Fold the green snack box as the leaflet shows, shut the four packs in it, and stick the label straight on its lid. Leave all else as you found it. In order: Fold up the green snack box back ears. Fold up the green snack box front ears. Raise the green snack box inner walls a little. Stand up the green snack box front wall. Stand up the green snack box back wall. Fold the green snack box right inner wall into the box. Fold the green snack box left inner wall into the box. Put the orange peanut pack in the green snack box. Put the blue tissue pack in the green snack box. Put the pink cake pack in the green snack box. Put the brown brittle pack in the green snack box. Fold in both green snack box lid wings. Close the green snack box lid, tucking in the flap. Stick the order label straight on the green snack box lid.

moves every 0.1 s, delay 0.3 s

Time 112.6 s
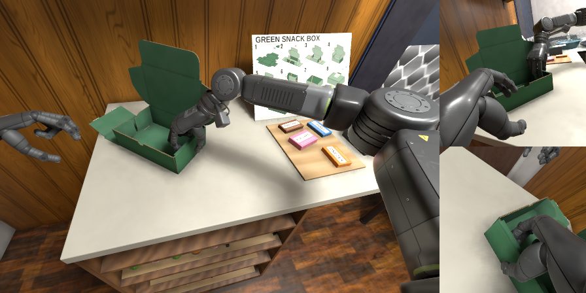C544 R482597350500600501400500499032t515523625i523570625m507570625r490540566l479539559e575545317 L412581333567575500444549433051t515486624i524420626m506421625r490460566l478460559e383585250 E486534

hold
R500499500500507500500t500503500i500497500m500497500
R500499500500513500500t500506500i500495500m500495500
R499499500500517500500i500495500m500495500
R499500499499517500500t500506500i500494500m500495500e501487498
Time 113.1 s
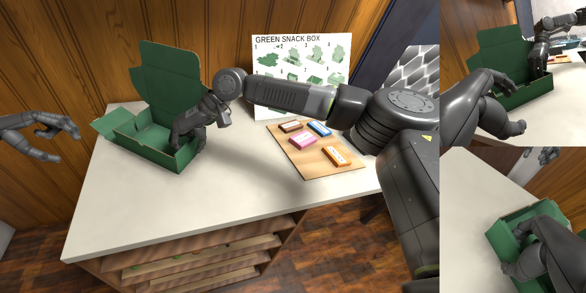C544 R482596349500600501400500499032t515523625i523570626m507570625r490540566l479539560e576545317 L412581333567575500444549433051t515486624i524420626m506421625r490460566l478460559e383585250 E486534

R499500500499517500500t500505500i500494500m500495500
R499500500500517500500t500505500i500494500m500495500
R499500500500517500500t500505500i500494500m500494500
R499499499500516500500t500505500i500494500m500494500
R500499500500511500500t500505500i500494500m500494500
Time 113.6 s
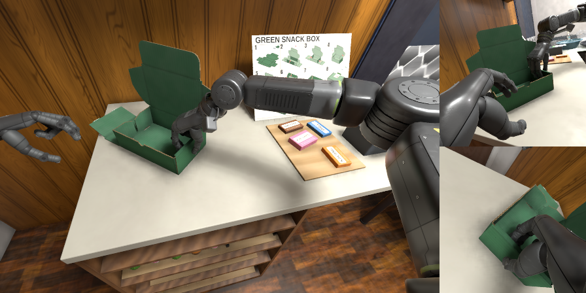C544 R482597350500600500404500526016t515532625i524562626m507562626r490540566l479539560e577540316 L412581333567575500444549433051t515486624i524420626m506421625r490460566l478460559e383585250 E486534

R501499499500504500500t500500499i500499499m500494499
R506500499500495500500t501506498i499496499m499498499
R511500498500488500500t501515495i499493497m499495497r500500498l500500498
R515499499500484500500t502522492i498490496m499493495r500500497
R516499498500484500500t502522492i498489495m499491495l501500497
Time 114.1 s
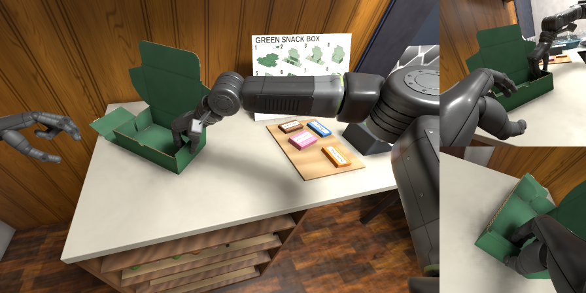C544 R481597350500600500410500543008t515534625i524557626m507556626r490540566l479539560e577536315 L412581333567575500444549433051t515486624i524420626m506421625r490460566l478460559e383585250 E486534

R515499498500484500500r500500497
R514499498500484500500r500500497l501501497e507509499
R514499498500484500500i497488496m500492496r500500497
R514498498500484500500r500500497l500500498
R514498498500484500500r500500497l500500498 L501498499
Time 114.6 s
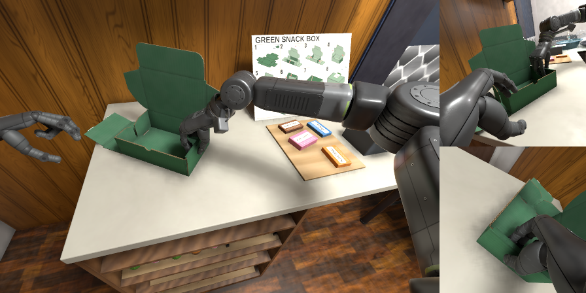C544 R487597349501600500402501522005t515536624i524557626m505555625r490540563l479539557e582541314 L412581333567575500444549433051t515486624i524420626m506421625r490460566l478460559e383585250 E486534

R514499499500484500500
R514499498500483500500r500501497l500501498
R514499498499483500500
R514499498499484500500
R513500498500486500500t501520492r499501499l500501499
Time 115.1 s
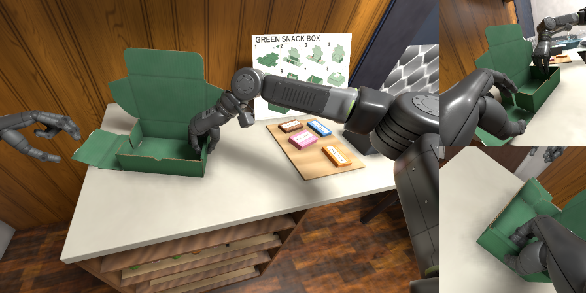C544 R494597349500600500400500493005t515536624i523557626m506555625r490540559l479540553e584545314 L412581333567575500444549433051t515486624i524420626m506421625r490460566l478460559e383585250 E486534

R509499499500491500500
R505499499500496500500
Rr500502499l500501499
hold
hold
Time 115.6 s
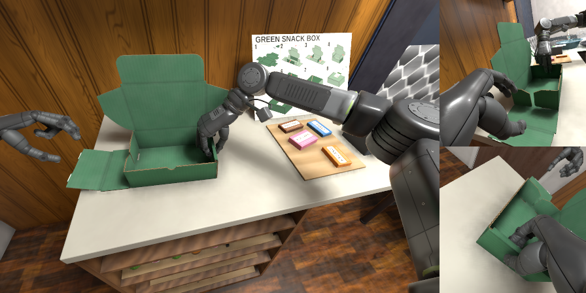C544 R499597348500600500404500471005t515536624i523556626m506555625r490541557l478541551e584549314 L412581333567575500444549433051t515486624i524420626m506421625r490460566l478460559e383585250 E486534

R501499498500496500500e496497501
R501499497500493500500
hold
hold
hold
hold
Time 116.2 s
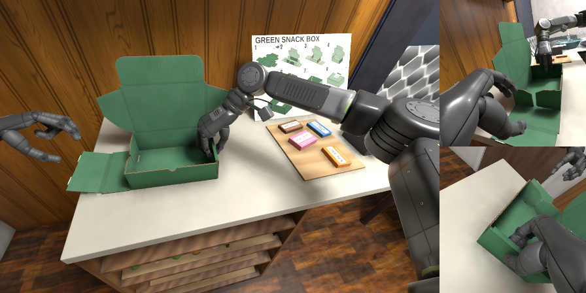C544 R499597348500600500406500466005t515536624i523557626m506555625r490543556l478542551e584548314 L412581333567575500444549433051t515486624i524420626m506421625r490460566l478460559e383585250 E486534

Rt500510497i499494498m500496498 L500500495503503504500
Rt501500500i500499500m500499500 L500501492507506508500
Rt500499500i500501500m500501500 L499501489509508511500
R501497499t500499500i500502500m500502500 L499502489509508511500
R501488499t500499500i500502500m500502500 L499503490509508511500
R501476499t500498500i500503500m500503500 L499505491509508511500
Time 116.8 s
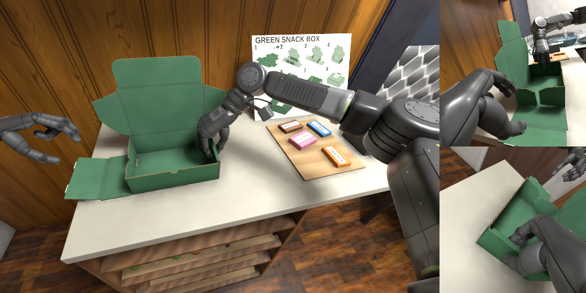C544 R499597348500600499406500465006t515535625i523557626m506555625r490543556l478542551e583548315 L411582332563578500440549437051t515486624i524420626m506421625r490460566l478460559e383585250 E486534

R499468499501500500500t500492500i500508500m500508500r500498504l500498503 L498507493509508510500
R496467499502501500500t500488499i500512499m500513500r500499503 L497510495509508510500
R482477498504505501500t500491499r500498507l501498506 L497514498509507510500
R468488498507510502500t500495500m500507500e489487502 L498518499508507510500
R458498497509513503500r500500504e486489503 L499523500507506509500
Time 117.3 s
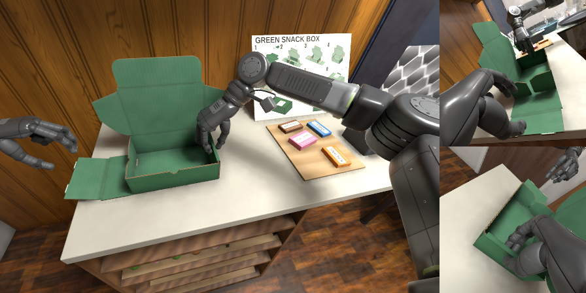C544 R499590348500600500406500465015t515531625i523561626m506560625r490543556l478542551e583546314 L410585328549587505424545453051t515486624i524420626m506421625r490460566l478460559e382584248 E486534

R459502497510513503500r500500502l500500502e485489503 L500526501505505507500
R469510496507509502500r500500502l500500502 L502526501503503504500
R480515497504505501500 L503523501
R492513498r500500502 L503515500
R498506499r500499501l501500501
